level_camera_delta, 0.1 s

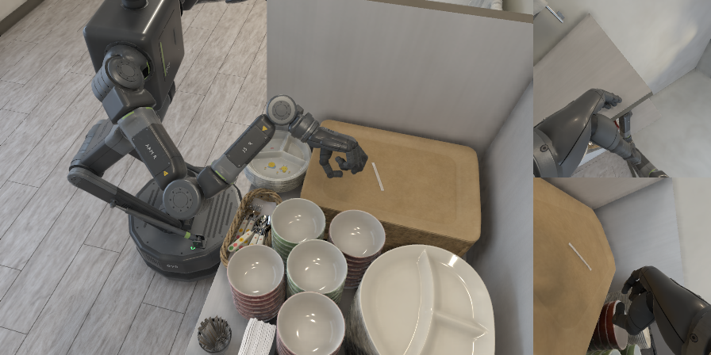R 191 740 586, 29 78 -56, 94 -33 2, 8, tips 18 30 107, 18 64 108, 6 43 74, -10 40 66, -21 39 60. L -14 541 1018, -49 -7 -87, -87 4 49, 96, tips 15 12 123, 21 -106 124, 4 -106 125, -13 -107 122, -28 -104 102. Camera 983, 0 78 62, 100 0 0

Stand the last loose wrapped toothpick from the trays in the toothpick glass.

R537513538489481514500t500500500i500500500m500500500r500500500l499500499 L500500500500500500500
